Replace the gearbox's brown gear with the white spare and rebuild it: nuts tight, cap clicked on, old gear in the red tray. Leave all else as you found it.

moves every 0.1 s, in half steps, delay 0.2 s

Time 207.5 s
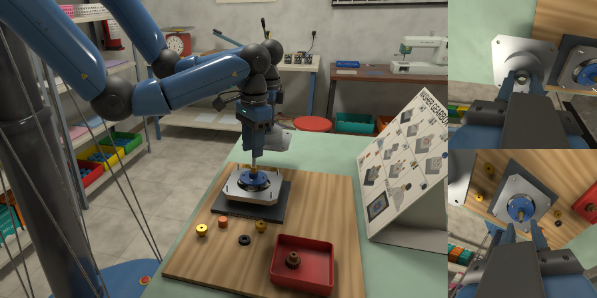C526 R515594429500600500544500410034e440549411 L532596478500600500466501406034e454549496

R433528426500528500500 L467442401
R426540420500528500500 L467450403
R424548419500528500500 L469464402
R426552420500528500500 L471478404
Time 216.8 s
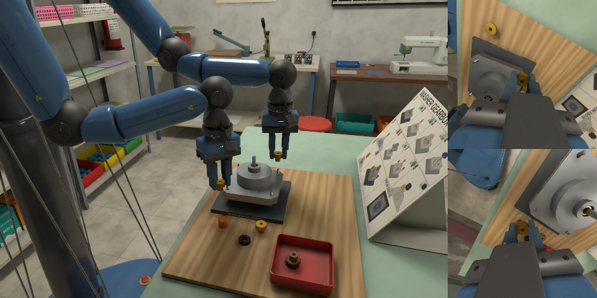C526 R495607415500600499582500557026e416559402 L535606446500600500600500502024e463539480

R512498523502410500500 L499502484500422500500
R507504513500436500500 L499504490500444500500
R503506506500466500500 L498508496500470500500
R500506502 L498508500
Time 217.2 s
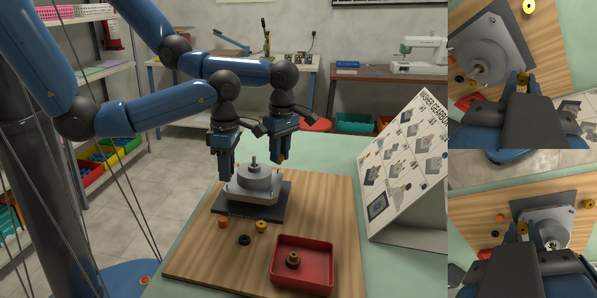C526 R499606421500600500522500598026e421558405 L536606441500600500578500562024e465537477

R500508500 L500508500
R500508500 L500508500
hold
hold
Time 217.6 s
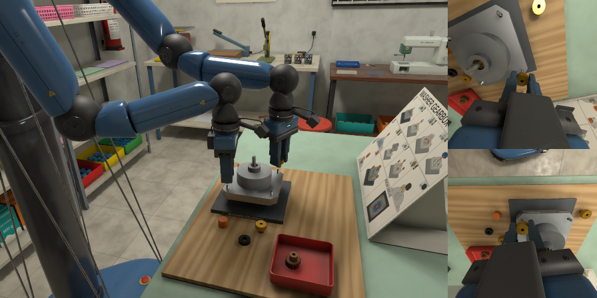C526 R499608422500600500513500599026e422558405 L535608441500600500573500569024e465536477

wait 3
R498504500 L498504500
R498510498 L498510500
R498512498 L500512500
R500514500 L500514500
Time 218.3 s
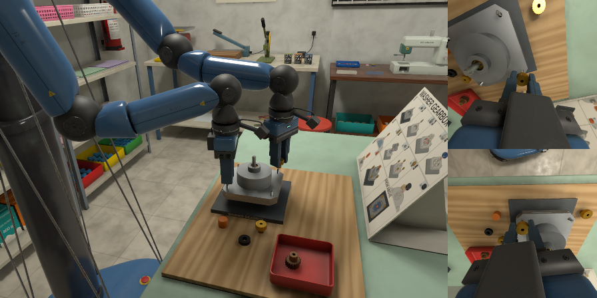C526 R499609422500600500513500599026e421558405 L535609441500600500573500568024e465536477

R500514502 L500514500
R500510502 L500510500
R500504500 L500504500
hold
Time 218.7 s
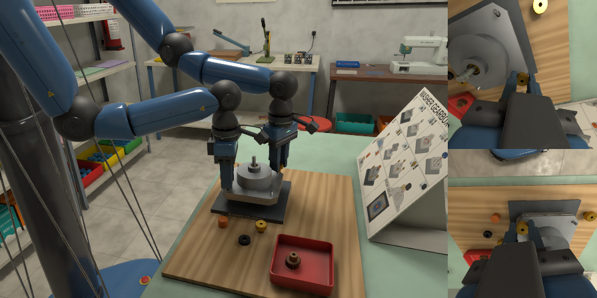C526 R499612422500600500513500599026e421558405 L535612441500600500573500568024e466535476

hold
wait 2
L502502500
hold
hold
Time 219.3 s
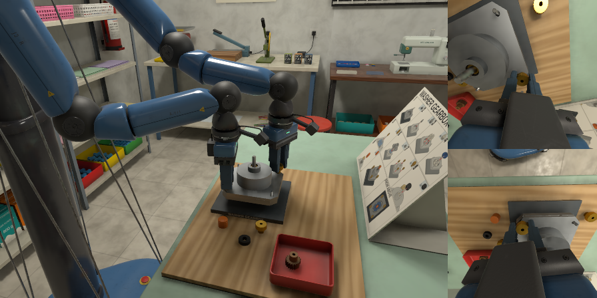C526 R499613422500600500513500599026e421558405 L535613441500600500573500568024e466535476

R500502500500548500500 L502502500500548500500
R500502500500596500500 L502502500500596500500
R500502500500610500500 L502502500500610498500
R500502500500610500500 L502502500500612500500
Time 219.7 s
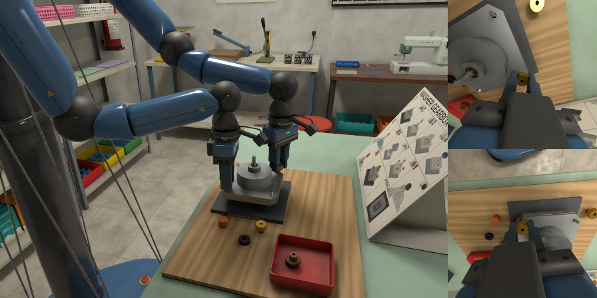C526 R499613422500600500528500596026e421558405 L535613441500600500582500557024e466535476

R500502500500612500500 L502502500500614500500
R500502500500612500500 L502502500500612500500
R500502502500612500500 L502502500500612500500
R500502502500612500500 L502502500500612500500
